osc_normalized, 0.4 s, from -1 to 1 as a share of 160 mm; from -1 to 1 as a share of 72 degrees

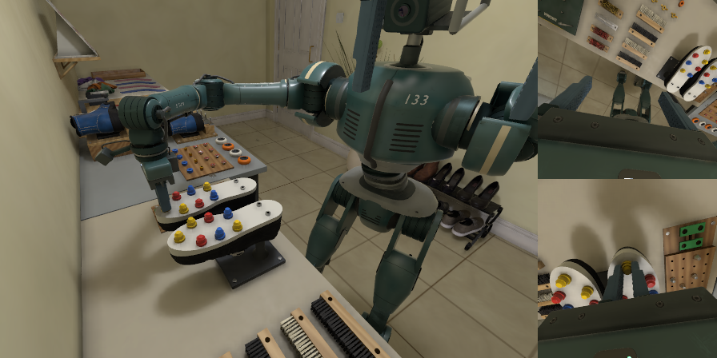R 533 -297 170, 0 1 -100, -26 -96 -1, 15. L 471 151 481, 0 0 -100, 0 -100 0, 110. Base. Camera 728 203 527, -63 -58 -52, -68 74 1

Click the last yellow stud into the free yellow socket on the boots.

[-0.004, -0.001, 0.001, 0.005, -0.001, -0.001, -0.11, 0.000, 0.000, 0.000, 0.000, 0.000, 0.000, -1.00, 0.000, 0.000, 0.000]
